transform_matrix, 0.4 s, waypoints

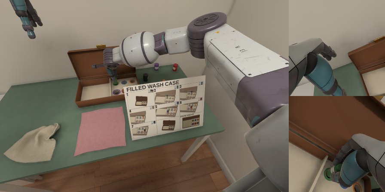R 898 -96 95, 2 0 -100, 98 -18 2, 18, tips 22 38 153, 30 76 154, 5 77 154. L 850 171 476, 0 0 -100, -100 0 0, 119, tips 22 14 152, 30 -130 154, 6 -130 154. Base. Head -23 48. Camera 182 -31 654, 62 -26 -74, -39 -92 0
right matrix: 0.181 0.983 0.018 0.898 0.983 -0.181 0.000 -0.096 0.003 0.018 -1.000 0.095; gripper: 0.018; thumb: 0.022 0.038 0.153; index: 0.030 0.076 0.154; middle: 0.005 0.077 0.154
left matrix: 0.000 -1.000 0.001 0.850 -1.000 0.000 0.001 0.171 -0.001 -0.001 -1.000 0.476; gripper: 0.119; thumb: 0.022 0.014 0.152; index: 0.030 -0.130 0.154; middle: 0.006 -0.130 0.154
base: 0.000 0.000 0.000
head: -0.402 0.836

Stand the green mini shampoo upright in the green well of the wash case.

right matrix: 0.181 0.983 0.018 0.897 0.984 -0.181 0.000 -0.096 0.004 0.018 -1.000 0.084; gripper: 0.004; thumb: 0.023 0.054 0.148; index: 0.029 0.064 0.150; middle: 0.006 0.070 0.152
